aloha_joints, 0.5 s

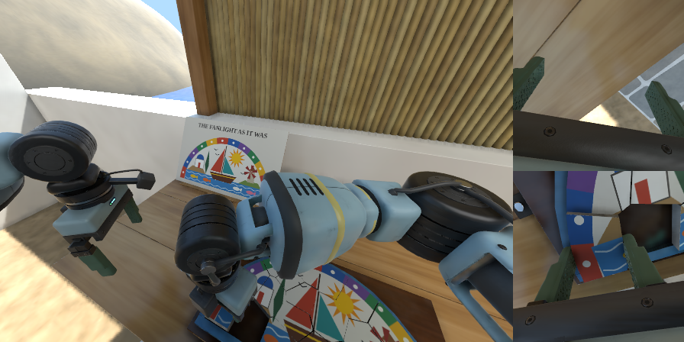R joints 123 2 -89 107 -89 91 134, 357 73 44, 0 0 -100, -47 -89 0, 51. L joints 148 64 -105 123 103 -91 -20, 427 298 111, 0 0 -100, -97 -22 0, 110. Torso joints 328. Base. Camera 228 6 428, 83 6 -55, 7 -100 0
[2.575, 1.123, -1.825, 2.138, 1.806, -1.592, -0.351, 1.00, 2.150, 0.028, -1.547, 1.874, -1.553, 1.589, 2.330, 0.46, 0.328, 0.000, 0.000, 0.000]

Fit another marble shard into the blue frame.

[2.575, 1.123, -1.825, 2.138, 1.806, -1.592, -0.351, 1.00, 2.140, 0.028, -1.558, 1.875, -1.567, 1.580, 2.330, 0.24, 0.328, 0.000, 0.000, 0.000]
